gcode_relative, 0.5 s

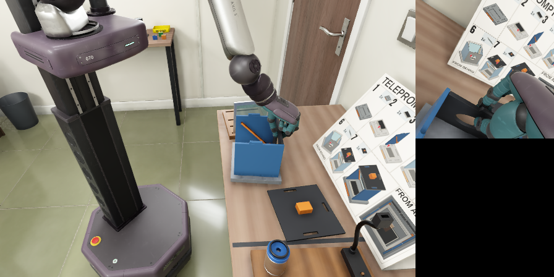R 550 266 130, -2 3 -100, 86 52 0, 3, tips 15 35 125, 23 53 126, 9 53 124, -10 41 59, -21 38 54. Base. Camera 767 -311 592, -51 59 -63, 78 63 -4

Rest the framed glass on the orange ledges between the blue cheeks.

G91 G1 X0.0 Y0.0 Z0.0 A0.0 B0.0 C0.0 S36.1
M100 (thumb) 0.0 -13.4 0.3
M100 (index) 0.0 18.5 -0.9
M100 (middle) -0.7 17.1 0.6
M100 (ring) 0.1 -0.1 2.2
M100 (little) -0.6 0.1 3.7
